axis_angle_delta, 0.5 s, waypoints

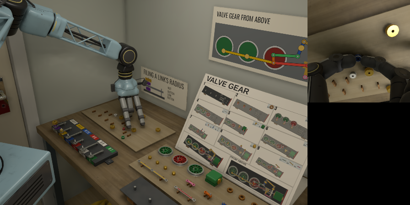R 827 -32 17, 0 0 -100, -79 -61 0, 8, tips 0 -18 158, 30 124 158, 0 13 160, -30 124 158. Base. Camera -212 -430 612, 87 23 -44, 26 -97 1

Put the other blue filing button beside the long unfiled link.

position: -3.5 2.0 3.5; rotation: 0.04 -0.01 -1.00 1.4; gripper: 0.0; thumb: 0.0 0.2 -0.1; index: 0.0 -1.1 0.9; middle: 0.0 -0.4 -0.2; ring: 0.0 -1.6 1.2
base: 0.0 0.0 0.0
